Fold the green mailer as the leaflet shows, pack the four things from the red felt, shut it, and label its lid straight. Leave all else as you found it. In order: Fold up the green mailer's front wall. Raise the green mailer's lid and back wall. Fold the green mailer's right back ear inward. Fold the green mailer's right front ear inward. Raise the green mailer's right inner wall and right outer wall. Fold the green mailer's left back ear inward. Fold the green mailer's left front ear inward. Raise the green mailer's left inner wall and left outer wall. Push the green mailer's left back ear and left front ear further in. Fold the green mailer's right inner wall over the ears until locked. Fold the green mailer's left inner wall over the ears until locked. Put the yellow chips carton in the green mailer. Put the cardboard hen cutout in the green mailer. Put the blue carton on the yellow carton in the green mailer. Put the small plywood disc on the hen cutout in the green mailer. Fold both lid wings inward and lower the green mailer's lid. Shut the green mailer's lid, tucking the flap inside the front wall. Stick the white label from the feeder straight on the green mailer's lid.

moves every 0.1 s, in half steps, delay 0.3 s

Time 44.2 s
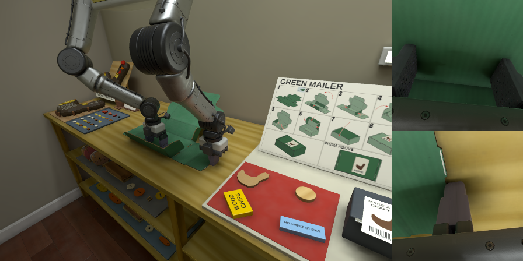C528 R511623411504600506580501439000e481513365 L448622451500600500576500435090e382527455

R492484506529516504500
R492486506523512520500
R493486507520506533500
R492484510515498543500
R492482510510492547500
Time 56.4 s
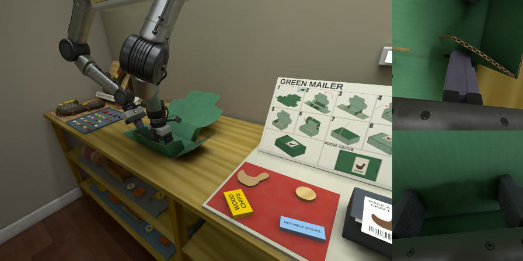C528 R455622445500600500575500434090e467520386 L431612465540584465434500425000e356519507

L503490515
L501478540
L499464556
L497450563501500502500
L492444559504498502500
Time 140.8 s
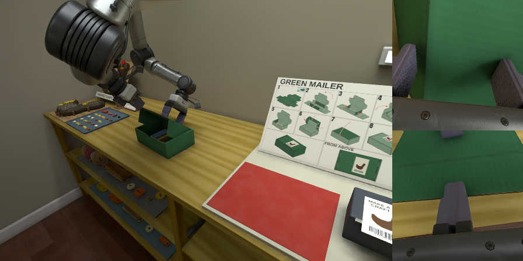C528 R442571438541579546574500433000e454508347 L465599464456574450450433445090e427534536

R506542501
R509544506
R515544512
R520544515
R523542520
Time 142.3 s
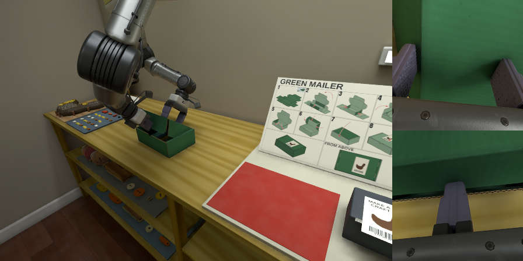C528 R446595443541579546574500433000e457518357 L465599464457577453449436443090e427534536

R492528488 L493510493516500484500
R492526488 L496508493514498485500
R494520492 L497506495511498488500
R497512495 L498504497507500493500
hold
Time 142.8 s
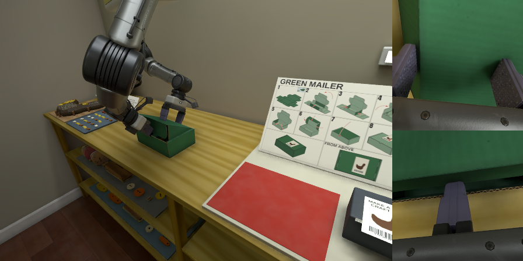C528 R445601442541579546574500433000e457520360 L464601463466586463442449436090e425535535

hold
L499502498
hold
R502500499
R498496494 L499504498503500498500
R493490486 L499506498505500494500
R485480471 L499508498510502490500
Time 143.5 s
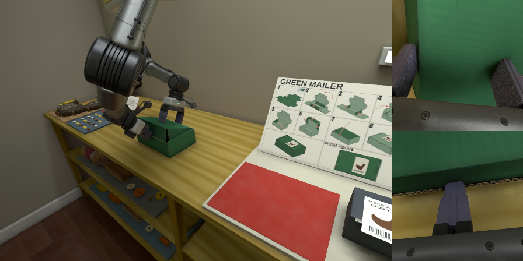C528 R443604440541579546574500433000e457520361 L464601463471590468440456433090e423535534

R486472459 L499508498513502487500
R498462448 L499510498516502484500
R508458448 L499510498518500483500
R511464456 L499510498519500482500
R509476470 L497510499518500483500
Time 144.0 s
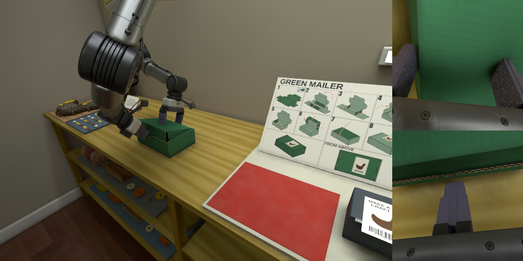C528 R441599434541579546574500433000e458516353 L464602462477594475436466431090e422535532

R507488486 L498510501516500484500
L498510501514500488500
R500500500 L500508500510500490500
L500504500507500493500
L500502500504500495500
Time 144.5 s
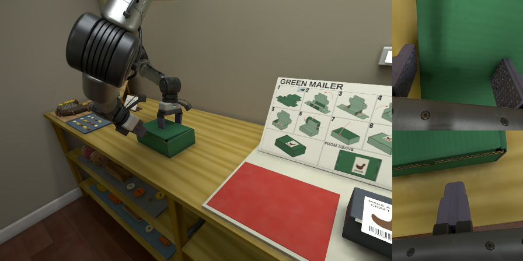C528 R444593426541579546574500433000e460511346 L464605462491599490433486427090e420536529

L500498500503500498504
L498492501
L493482504498500501500
L482472510498500501500
L470466516502500499500
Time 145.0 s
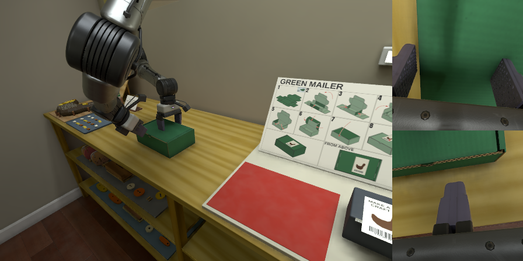C528 R444593425541579546574500433000e460511346 L463605462495600495433493427090e419536528

L455464519505500497500
L449466520505500494500
L451468521505500494500
L456472518505500494500
L467480512
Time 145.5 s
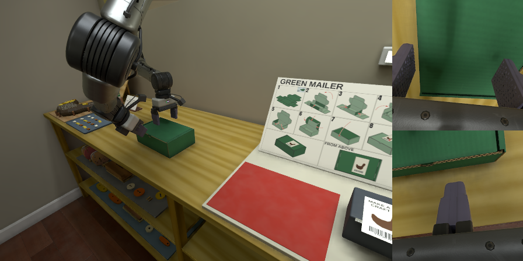C528 R444593425541579546574500433000e460511346 L456597466496600496432495426094e411532533

L480488509503500498500
L493494504
hold
hold
R511496488493494493514
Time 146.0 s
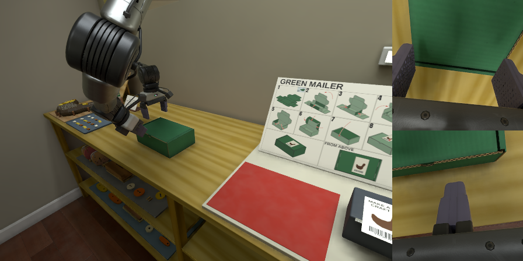C528 R444593426541579546574500433000e460511346 L447591469500600500432500426094e404529537

R526490470484486487529
R547482444470474477500
R561474427458466470540
R572470414452460465540
R576468412450458462540
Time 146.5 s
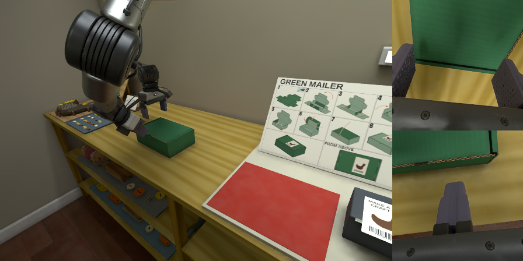C528 R447591421543580542579490439000e463508342 L447591469500600500432500426094e404529537

R579466410449456460540
R577466411447458461540
R577466411447458461538
R579464413449458460540e559462462
R579464413449456460535
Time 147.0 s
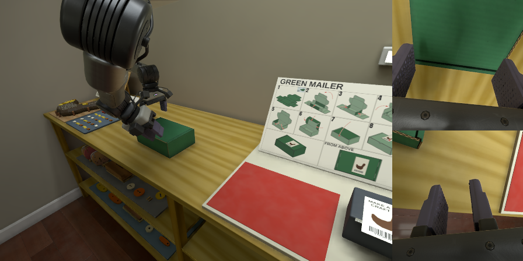C528 R467583399557578526582445486038e474497329 L447591469500600500432500426094e404529537

R577464414448458463533e569462470
R572466417451460463500e570464474
R570468426454462464500e573470482
R553476442465470473500e561480490
R535484462476480482500e542484494
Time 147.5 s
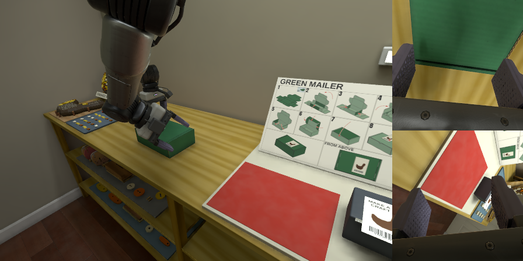C528 R488573376574564518552427544083e492487320 L447591469500600500432500426094e404529537

R516492482489492491500e518494498
R505498494495498496500
hold
hold
hold
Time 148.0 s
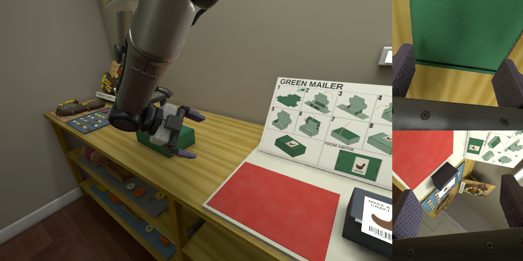C528 R498569365582554520528433569094e501484319 L447591469500600500432500426094e404529537

B501495500
B504487501
B508477502
B511468502
B513460502
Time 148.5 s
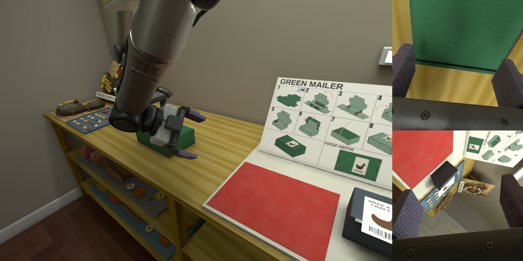C528 R499569364582554520527433569094e503484317 L448591468500600500432500426094e406529535

B515452503
B518446503
B520440503
B521436503
B521434504
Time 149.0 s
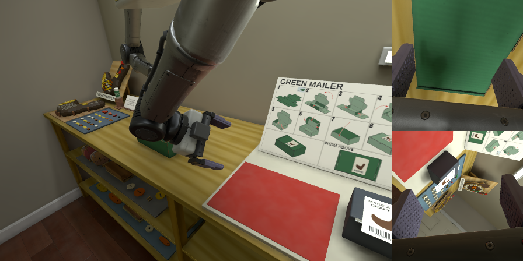C528 R516569352582554520527433569094e517484307 L463591455500600500433500426094e418529524

B521433504
B521433504
B521434504
B520437504
B518441504
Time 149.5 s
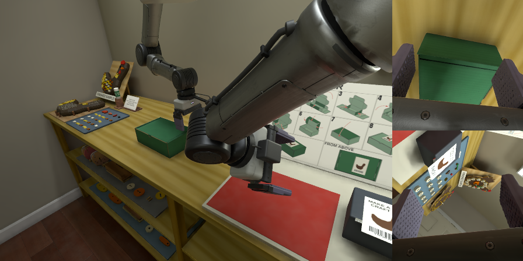C528 R544569329581554521526433570094e546484285 L491591431500600500434500425094e444529501

B516446503
B514453502
B512460502
B509469502
B507478502
